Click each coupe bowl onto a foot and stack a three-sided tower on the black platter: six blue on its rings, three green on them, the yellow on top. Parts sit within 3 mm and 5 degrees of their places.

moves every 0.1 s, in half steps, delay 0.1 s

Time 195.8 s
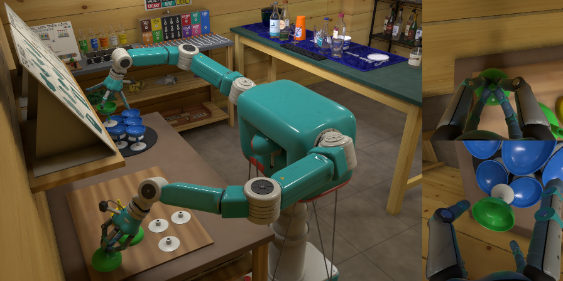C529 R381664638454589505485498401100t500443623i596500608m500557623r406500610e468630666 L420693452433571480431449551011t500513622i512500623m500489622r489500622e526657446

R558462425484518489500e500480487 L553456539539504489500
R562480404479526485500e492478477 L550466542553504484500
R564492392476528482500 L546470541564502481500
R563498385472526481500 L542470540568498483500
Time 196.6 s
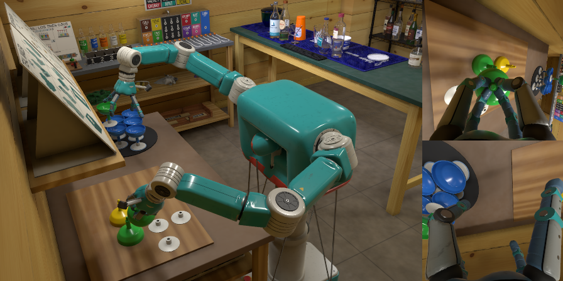C529 R407658592477596485450475417100t500443623i596500608m500557623r406500610e464624656 L441678470448573545418443499011t500513622i512500623m500489622r489500622e537658435

R563500385465514477500e486496471 L541472544564474488500i487501493m501509496r510501495
R565500386463512477500e484502470 L542472542562470487500i487502493m501509496r510502496
R565502386463508477500e483510472 L543474544560466487500t500492496i487502493m501509496r510502495
R563502387463504477500e482514470 L543474544558462488500i487502493m501509495r510502495e557520471
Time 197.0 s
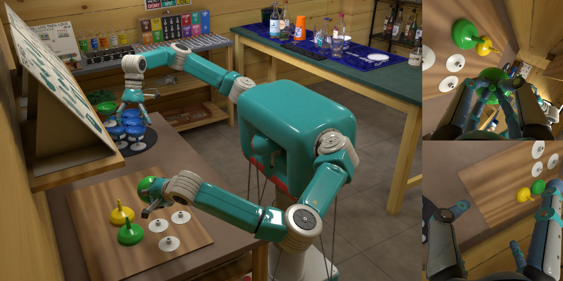C529 R421659566490592462436465432100t500443623i596500608m500557623r406500610e460624649 L450672480443552564418462457010t500513622i512500623m500489622r489500622e546666429

R563502387463502477500e481516467 L540472541553460489500i487502493m501509495r510502495e556502473
R565502388463500478500e479520465 L538476541547462489500i487502493m501509495r510502495
R563502387460498480500e478526462 L530480534536470490500i487502493m502509495r510502495
R563502387460496480500e476530453 L522486523527480493500i487502493m502509496r510502495
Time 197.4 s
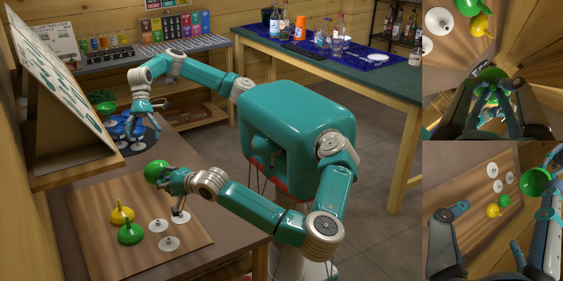C529 R435660539504578438429458443100t500443623i596500608m500557623r406500610e456627641 L458667489428533561433491426010t500513622i512500623m500489622r489500622e558667423

R558502396463494483500e477534451 L513490512516490496500i487502493m502509496r510502495
R550500410469494486500e481532453 L507496504507496498500i486502493m502509496r510502495
R536500436478496489500 Li487502493m502509495r509502495
R522498463485498494500 Li487502493m502509495r509502495
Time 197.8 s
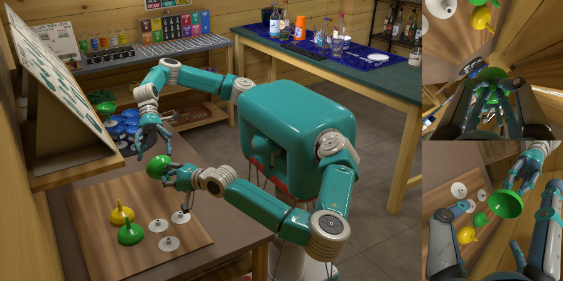C529 R446660517515559421426454451100t500443623i596500608m500557623r406500610e451633631 L460666491425529559438501421010t500513622i512500623m500489623r489500622e561665421

R511498483 Li486502492m502509495r509502495
Li486502492m502508495r509503495
Li486503492m502508495r509503495
Li487503493m502508496r509503495
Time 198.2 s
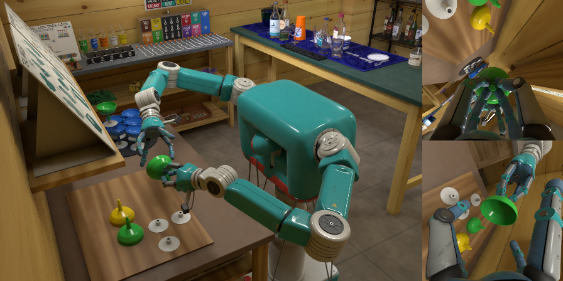C529 R448660513517555418425453453100t500443623i596500608m500557623r406500610e450636628 L460666491425529559438501421010t500513622i512500623m500489622r489500622e561665421

Li487503493m502508496r509503495
Lt500491496i487503493m502508496r509503495
Li487503493m502508496r509503496
R502500494498498499500 Li487503493m502508496r509503496
R503504484496496499500 Li487503493m502508496r509503495
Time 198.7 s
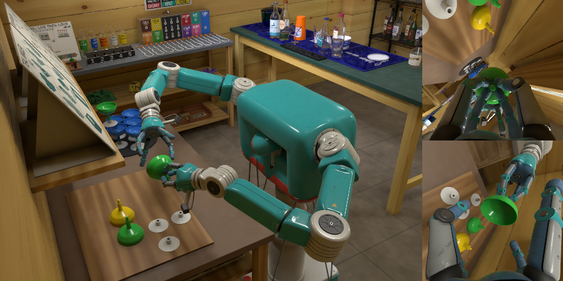C529 R448660513517555418425453453100t500443623i596500608m500557623r406500610e450636628 L460666491425529559438501421010t500513622i512500623m500489622r488500622e561665421

R504510472495496496500 Li487503493m502508496r509503495
R505510462495494496500 Li487503493m502508496r509503495
R509508461 Li486503493m502508496r509503495
R512506468496498499500t500504500m500496500r498500498 Li486503492m502508496r509503495
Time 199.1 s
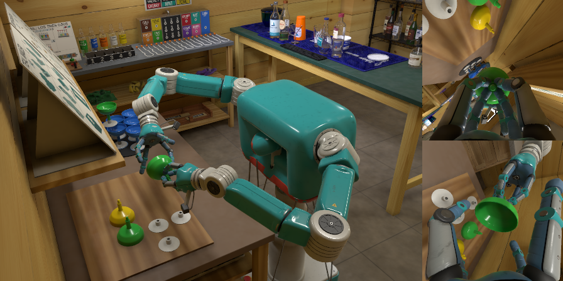C529 R448663506521552417426454451100t500443623i596500608m500557623r406500610e448640622 L460666491425529559438501421010t500513622i512500623m500489622r489500622e561665421

R513500479t500512500m500488500 L501496502i486503492m502508496r509503495
R509500490 Li486503492m502508496r509503495
R506498495t500508500m500489500 Li486503493m502508496r509503496
Rt500493500m500488500 Li486503493m502508496r509503496
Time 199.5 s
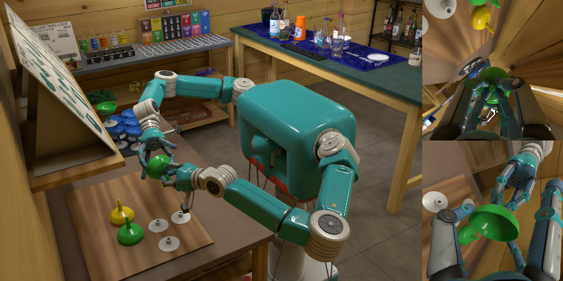C529 R450664502522551417426453452081t500453623i596500608m500547623r406500611e448641617 L460665491425529559438501421010t500513622i512500623m500489622r489500622e561665421

Rt500496500m500497500r498500498 Li486503492m502507496r509503495
Rt500503500i498500502m500494499r500500499 Li486503492m503507496r508503495
Rt500509500i495500505m500489498r503500502 Li486503492m503508496r508503495
Ri494500505r504500503 Li486503493m503508497r508503496
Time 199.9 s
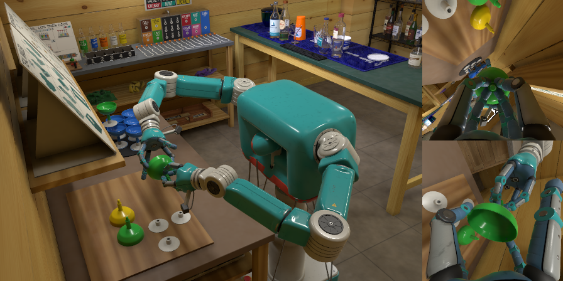C529 R450664502522551417426453452080t500449623i595500609m500543623r408500612e448641617 L460666491425529559438501421010t500513622i512500623m500489622r489500622e561665421

Rt500512499i494500505m500484497r504500503 Li486503492m503507496r508503496
Ri495500504r502500502 Lt501492495i486503492m503507496r508503496
Rt500512499i495500504m500485497r501500501 Li486503492m503507496r508503496
Rt500511499 Li487503492m503507496r508503496
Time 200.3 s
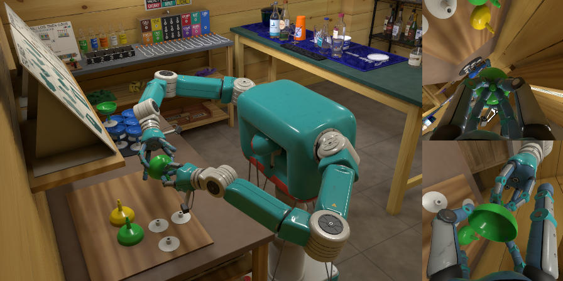C529 R450664502522551417426453452075t500452623i589500615m500541623r414500617e448641617 L460666491425529559438501421010t500513622i512500622m500489622r488500622e561665421

Ri497500502r501500500 Lt500494497i490503495m502505498r506503497
Lt500498499i496501498m501502499r502501499
Lt500501500i501500500m500499500r499500500
Ri499500501r504500502 Lt500502500i502500500m500498500r498500500
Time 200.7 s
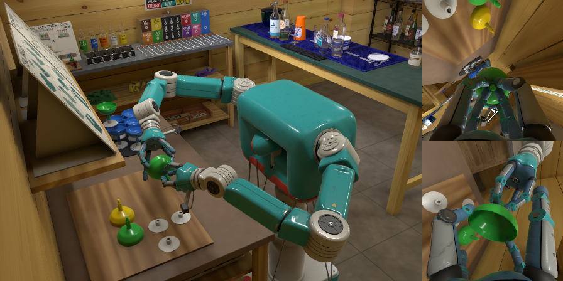C529 R450664502522551417426453452075t500452623i585500617m500541623r416500618e448641617 L460665491425529559438501421012t500513622i513500623m500488622r488500622e561665421

Ri498500501r506500503 L502498499t500500499i500500499m500499500r499500500
R501496504 L506498495t500501500i501500500m500498500r498500500
R498496508i499500500r505500503 L509498490t500507500i507500500m500493500r493500500
R495496511499496502500 L521496479t500510501i510500501m500490501r490500501
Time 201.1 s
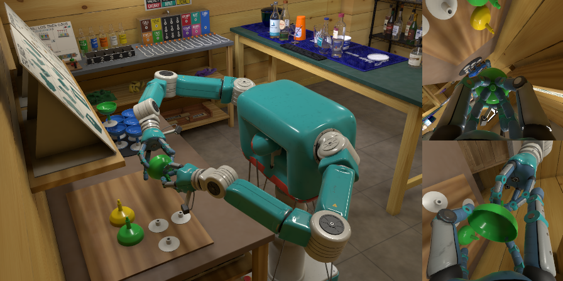C529 R450664502522551417426453452076t500452623i580500621m500541623r422500621e448642618 L461666490425529559438501421018t500517622i516500623m500485622r485500622e562665421

R495498509496490505500 L531494467496500499500m500491501r491500501
R497502497494480513500 L541492460488500498500
R498508485491468522500e497532468 L546492457476500497500m500497500r497500500
R505512470486456531500e499534446 L545494461459502496500
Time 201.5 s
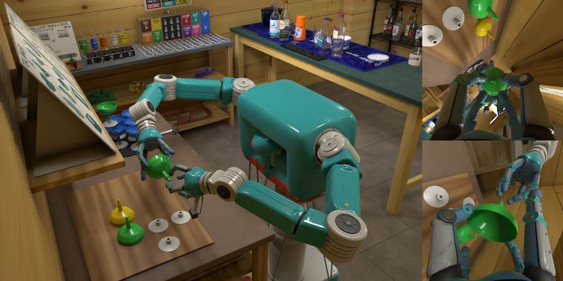C529 R449665502528551418436446445076t500452623i580500621m500541623r423500622e448645617 L468665482425534557439496421034t500525623i524500623m500477623r477500623e569663419

R510514459487448538500e505536426 L541498468443504494500
R512518453491446543500e514526412 L535502475435506493500m500499500
R512516452492446548500e522506406 L532502478431510494500
R512514452495450551500e529486409 L533502479430514496500
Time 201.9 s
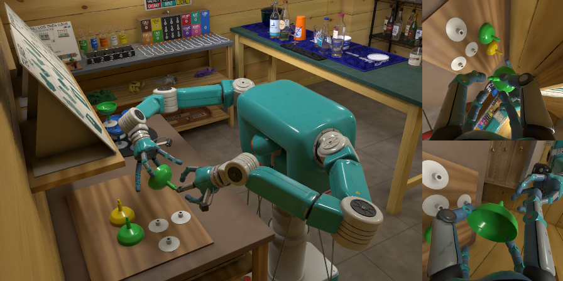C529 R451669493543556429480429432076t500452623i580500621m500541623r424500622e449652602 L476666475428558539435465432036t500525623i524500623m500476623r476500623e575652417

R514518454501454554500e535474410 L533504479432520497500
R514518452503458559500e542466416 L532506478432524497500
R514516452505462562500 L532506478434528497500
R516516453508468563500 L533504479438532498500
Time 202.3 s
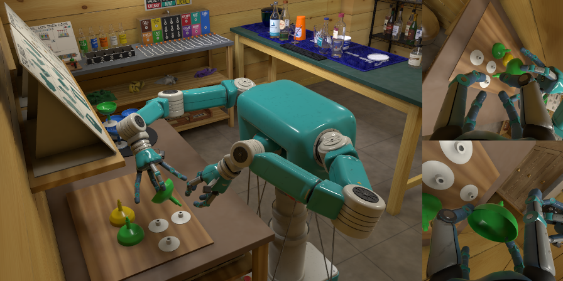C529 R453674483538574445534433434076t500452623i580500621m500541623r424500622e456647582 L483669469433573515427439470036t500525623i524500623m500475623r476500623e575644418

R518518455510474564500 L533506479440536499500
R516522459510478565500 L534506477440540497500
R514526467510480565500 L532506478443542496500
R513530479509484561500 L529506479449542495500
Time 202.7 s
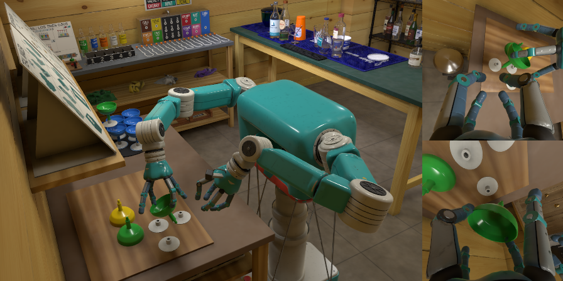C529 R455679474507590457573466440076t500452623i580500621m500541623r424500622e467640568 L490671463436577498425438521036t500525623i524500623m500475623r476500623e579641418

R510530488509488555500e520478487 L528506481454542495500
R506526495506492542500e515482492 L524504484464534495500
R504518499504496528500 L518502489476524497500
L510500495488512498500
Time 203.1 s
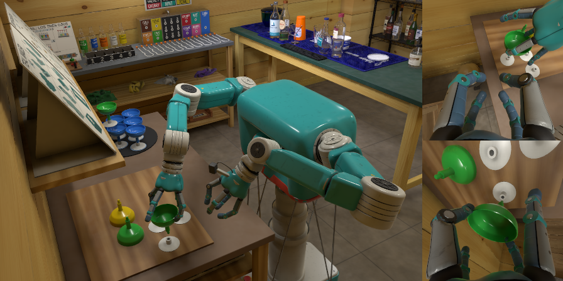C529 R456685471476590462584499446076t500452623i580500621m500541623r424500622e472636563 L495672459437577492435452559036t500525623i524500623m500475623r476500623e585639418

R501500502 L504498499496504501500
R501496502500500500500
L502498501500500500500
hold
hold
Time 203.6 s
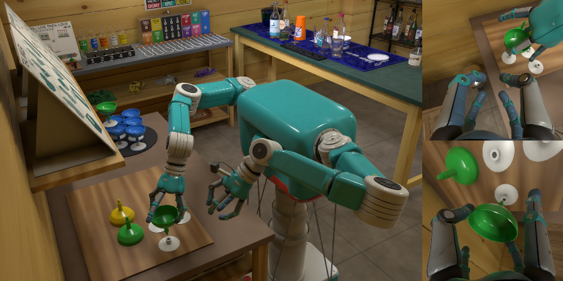C529 R456686472473589463584503446076t500452623i580500621m500541623r424500622e472636563 L496673458436577491437455563036t500525623i524500623m500475623r476500623e587638418

hold
R504504499
R507512498498500501500
R507516498
R502516499
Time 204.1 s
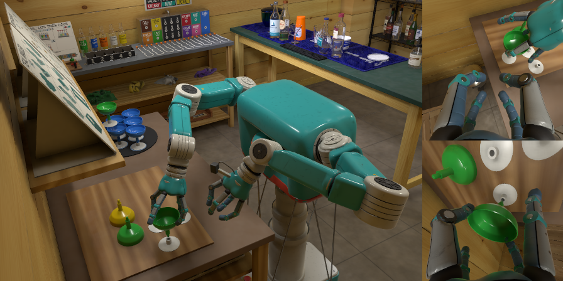C529 R457688471473589462584502446076t500452623i580500621m500541623r424500622e472636563 L496673458436577491437455563036t500525623i524500623m500475623r476500623e587638418

R502516499 L501496502
R502512501
R502506501
hold
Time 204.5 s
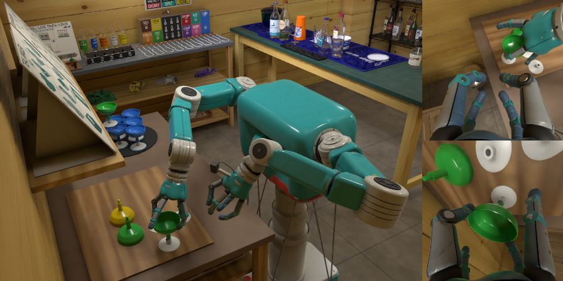C529 R457692471473588462584502446076t500452623i580500621m500541623r424500622e472638563 L496673458436577491437455563036t500525623i524500623m500475623r476500623e587638418

hold
R501496502
hold
Rt500508500m500489499r499500499
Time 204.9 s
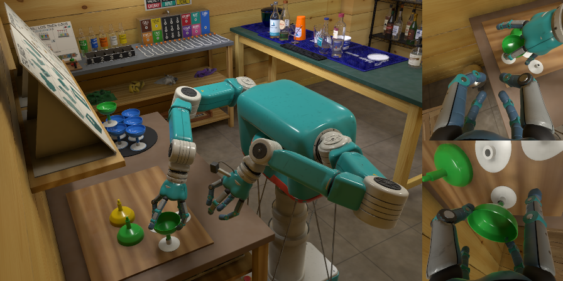C529 R457692471473588462584502446076t500452623i580500621m500541623r424500622e472639563 L496672459436577491437455563036t500525623i524500623m500475623r476500623e587638418

R502500501t500503500i501500499m500496500r499500500
R502502501t500499500i501500500m500501500r500500501
Rt500498500i501500500m500502500r501500500
Rt500497500m500503500
R498494501t500496500m500503500
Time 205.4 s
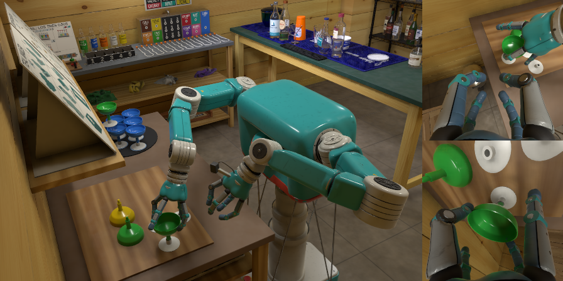C529 R457693471473588462584502446080t500450623i579500621m500543623r423500622e472639563 L496673459436577491437455563036t500525623i524500623m500475623r476500623e587638418

R495488503496500499500t500490500i509500494m500513500r489500494
R494478507t500494500i513500491r488500494
R491470510t500498500i511500493r486500491
R476476516t500502500i512500491r489500492
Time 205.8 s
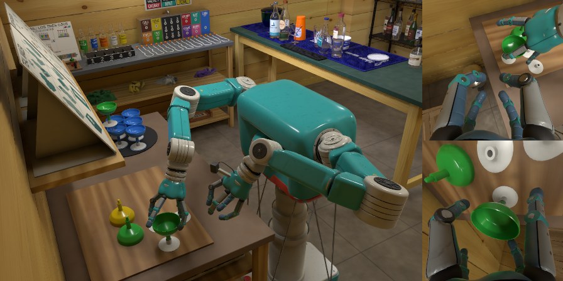C529 R456691471473588461584501446098t500441623i583500619m500553624r416500618e471638564 L496673459436577491437455563036t500525623i524500623m500475623r476500623e587638418

R459492525r493500494
R454518530i506500495r494500495e476504526
R459538527i503500497r497500497
R474542517r497500497
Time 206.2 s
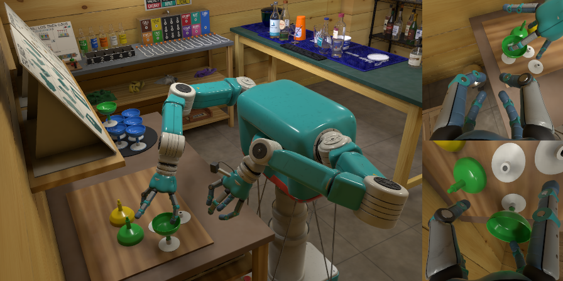C529 R448690476473588461584501446100t500443623i594500610m500557623r408500612e467637569 L496673459436577491437455563036t500525623i524500623m500475623r476500623e587638418

R486538511i502500498r497500497
R494542507r498500498
R494542507r498500498
R496538505
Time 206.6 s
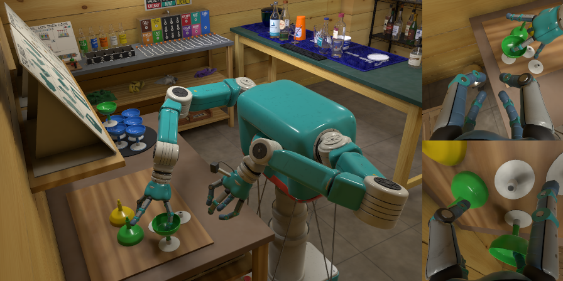C529 R443699479474587459584500446102t500444623i594500610m500558622r408500612e463643572 L496672459436577491437455563036t500525623i524500623m500475623r476500623e587638418

Rm500497502r498500498
Rm500494503
Rm500493503
R506522502m500492504
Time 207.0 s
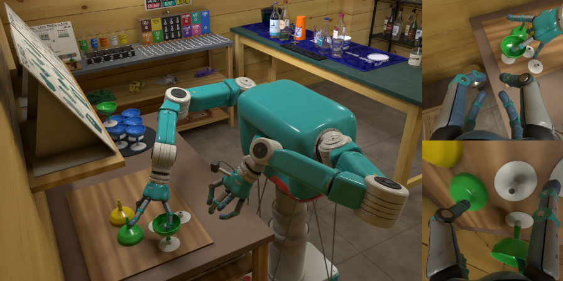C529 R443700479476587457584497446105t500444623i595500610m500562621r410500614e462644573 L496672459436577491437455563036t500525623i524500623m500475623r476500623e587638418

R511492497m500491504 L499498498
R519458491m500490504
R530438482506498508500
R540436477m500500499
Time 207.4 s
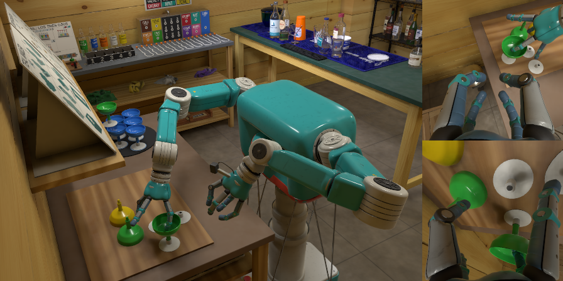C529 R444697479475588460584499446098t500444623i595500610m500555624r410500614e464642571 L496673458437577492437455563036t500525623i524500623m500475623r476500623e587639418

R548464472m500503499e532476468
R548488471m500504499e533484466
R537510480m500503499e521500479
R519522491500502500500t500505500i501500499m500498499r494500495e507514490 Le501492502
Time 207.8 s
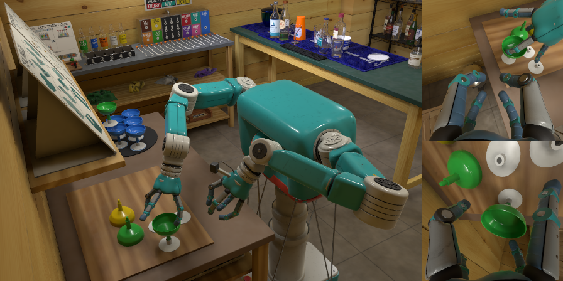C529 R454688472473588461584501446098t500443623i595500610m500555624r410500614e470636565 L496672458436577491437455563036t500525623i524500623m500475623r476500623e587638418

R507520498500504500500t500513500m500490500
R502510501500506500500m500489500
Rm500489500
Rt500501500m500498500
